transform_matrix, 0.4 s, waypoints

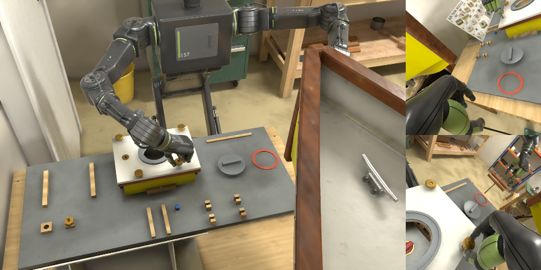R 542 -165 152, -1 0 -100, -25 97 0, 10, tips 15 29 124, 15 62 125, 7 45 63, -10 43 56, -22 41 51. L 498 296 190, 1 0 -100, -68 73 -1, 22, tips 15 -21 124, 15 -73 125, 7 -43 74, -10 -40 66, -21 -39 60. Base. Camera 1373 -308 1095, -69 18 -70, 25 97 1
right matrix: -0.967 -0.254 -0.005 0.542 -0.254 0.967 -0.005 -0.165 0.006 -0.003 -1.000 0.152; gripper: 0.010; thumb: 0.015 0.029 0.124; index: 0.015 0.062 0.125; middle: 0.007 0.045 0.063; ring: -0.010 0.043 0.056; little: -0.022 0.041 0.051
left matrix: -0.729 -0.685 0.007 0.498 -0.685 0.729 -0.003 0.296 -0.004 -0.007 -1.000 0.190; gripper: 0.022; thumb: 0.015 -0.021 0.124; index: 0.015 -0.073 0.125; middle: 0.007 -0.043 0.074; ring: -0.010 -0.040 0.066; little: -0.021 -0.039 0.060
base: 0.000 0.000 0.000

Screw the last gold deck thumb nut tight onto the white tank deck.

right matrix: -0.967 -0.254 -0.003 0.543 -0.254 0.967 -0.006 -0.165 0.005 -0.005 -1.000 0.145; gripper: 0.000; thumb: 0.017 0.044 0.119; index: 0.018 0.046 0.119; middle: 0.007 0.044 0.063; little: -0.021 0.041 0.051
left matrix: -0.729 -0.685 0.008 0.497 -0.685 0.729 -0.002 0.296 -0.005 -0.007 -1.000 0.191; thumb: 0.015 -0.020 0.124; ring: -0.010 -0.041 0.065
